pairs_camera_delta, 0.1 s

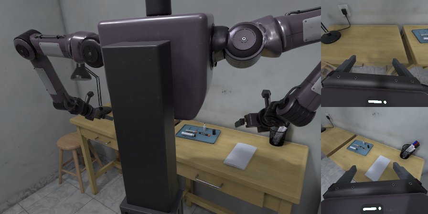R 375 69 897, 1 23 97, 100 -6 1, 110. L -325 50 1254, 45 25 86, 82 26 -51, 110. Base. Camera 656, -7 -93 -37

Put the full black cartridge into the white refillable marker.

R: position x=-1 y=-1 z=+2 | L: position x=-1 y=+1 z=+3 | base forward=+25 left=+28 turn_left=-3.8
